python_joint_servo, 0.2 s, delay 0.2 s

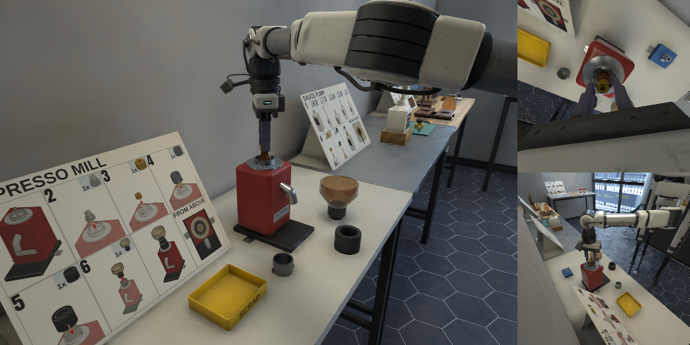R joints -26 102 96 72 77 89 -77, 848 -111 231, 0 1 -100, 52 -85 -1, 33. Torso joints 645. Camera 524 583 471, 41 -83 -38, -90 -44 -1
arm.servo_j([-0.449, 1.785, 1.676, 1.263, 1.337, 1.546, -1.346])
arm.gripper.move(0.033)
torso.move(0.645)

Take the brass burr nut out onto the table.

arm.servo_j([-0.453, 1.757, 1.635, 1.268, 1.380, 1.572, -0.497])
